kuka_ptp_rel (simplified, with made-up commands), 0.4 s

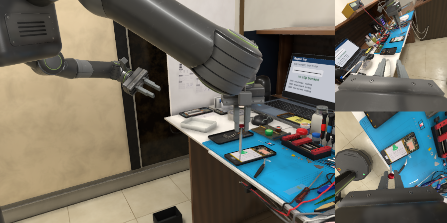R joints -6 57 96 57 -88 166, 365 -530 124, -1 0 -100, 31 -95 0, 15. L joints 48 -13 32 66 -76 -132, 563 -173 169, -18 -91 -37, -77 37 -53, 30. Torso joints 829. Camera -392 -607 428, 88 35 -31, 35 -93 -7

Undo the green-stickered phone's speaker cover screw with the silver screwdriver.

R: PTP_REL {A1 0.05, A2 -0.27, A3 -0.13, A4 -0.30, A5 0.10, A6 0.70}
R: GRIP(0.0)
